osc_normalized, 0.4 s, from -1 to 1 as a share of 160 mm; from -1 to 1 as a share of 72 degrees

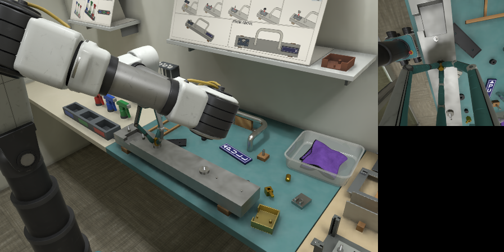R 401 -66 91, -1 0 -100, 75 -67 -1, 9, tips 0 -11 199, 11 3 198, -9 7 199. Base. Camera -146 -763 672, 61 59 -52, 66 -75 -8

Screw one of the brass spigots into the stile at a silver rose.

[0.001, 0.000, -0.005, -0.001, -0.001, -0.249, 0.87, 0.000, -0.006, 0.000, -0.002, 0.013, 0.001, -0.007, -0.007, 0.000, 0.000, 0.000, 0.000]
